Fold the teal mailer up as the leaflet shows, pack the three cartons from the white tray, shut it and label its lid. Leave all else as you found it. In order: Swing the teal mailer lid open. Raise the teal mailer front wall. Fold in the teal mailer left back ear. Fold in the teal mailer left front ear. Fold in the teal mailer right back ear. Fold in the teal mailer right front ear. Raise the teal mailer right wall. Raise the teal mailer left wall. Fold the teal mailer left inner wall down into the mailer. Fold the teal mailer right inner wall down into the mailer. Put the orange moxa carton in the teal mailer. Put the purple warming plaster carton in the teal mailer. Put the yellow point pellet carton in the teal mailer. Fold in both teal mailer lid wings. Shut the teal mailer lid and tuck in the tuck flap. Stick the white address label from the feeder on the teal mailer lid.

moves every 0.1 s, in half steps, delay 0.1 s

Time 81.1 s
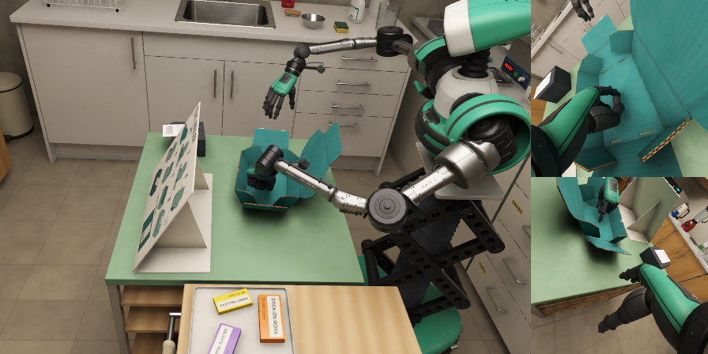C536 R532693618500600500440500420096t522491624i521602625m505607625r487608621l471605602e625632653 L519716514502600492514491401000t533422594i529390622m505459564r490463559l478463554e588666450

R465506477481526490500t495511501i500492500m499488500r500488500l501492504
R450508466473538485500t498507500m500489500r500489500
R446508461467544483500t500505500i501502498r500496500
R447510463467544483500t500501500i500503499m500499500r500498500l499500500e465510482
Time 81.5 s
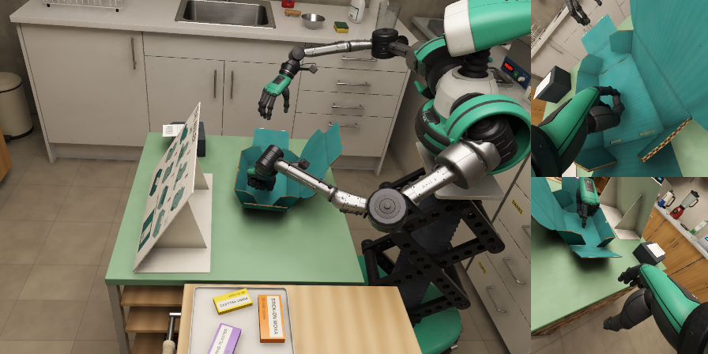C536 R525694613506599486426495433081t515498624i521593626m504595625r487596621l473594607e621634651 L519716514502600491514491401000t533422594i529390622m505459564r490463559l478463554e588666450

R450514466467544483500t500506501i500499500m500498500e465506482
R451514468470544484500t500501500i500497500m500499500e469512482
R453516467470544484500e476516482
R454518467470544484500
